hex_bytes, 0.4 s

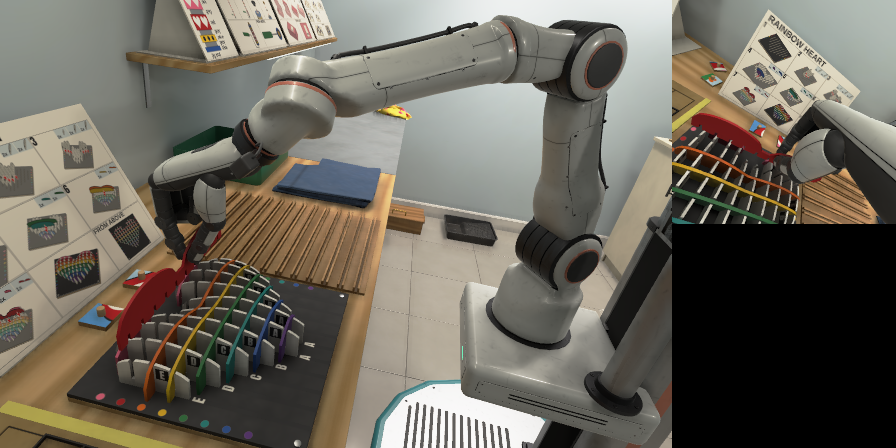R -183 349 535, -8 100 3, -96 -8 27, 0, tips 21 57 176, 23 77 177, 9 64 89, -15 60 80, -31 59 73. Base. Camera 1302, 5 46 89, 99 -12 0

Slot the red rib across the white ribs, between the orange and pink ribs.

7FA7E88547F2820810FFF800800800800800800800800800800800800800800800800800800
